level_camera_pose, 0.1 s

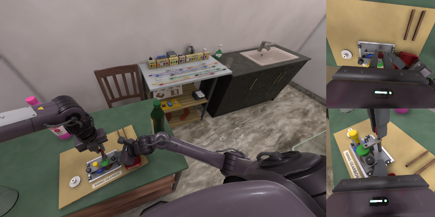R -237 630 255, -79 61 3, 3 -1 100, 0. L -297 566 260, 0 100 0, 88 0 47, 14. Base. Camera 665, 0 73 68, 100 0 0
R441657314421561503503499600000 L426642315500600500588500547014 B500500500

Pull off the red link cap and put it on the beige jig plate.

R441662313423564502503500600000 L424640319500600500588500547007
